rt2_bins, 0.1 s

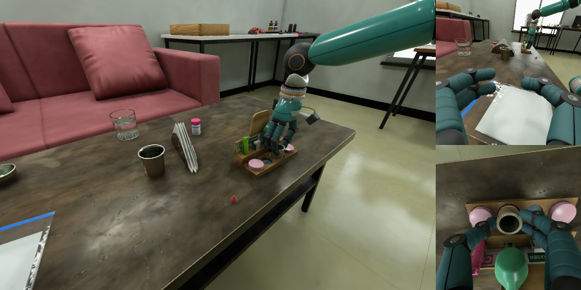R 406 -495 46, 3 1 -100, 3 100 1, 33, tips 0 -26 146, 12 23 147, -12 26 147. L 524 197 117, 11 -99 -6, -99 -11 4, 34, tips 0 26 130, 12 -25 131, -12 -25 130. Base. Head -39 32. Camera 154 -56 340, 66 -54 -52, -63 -78 0

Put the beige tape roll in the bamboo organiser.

0 128 128 128 128 128 128 219 128 128 128 128 128 128 128 128 128 128 128 128 128 128 128 185 128 128 128 128 128 128 128 128 128 128 128 128 128 128
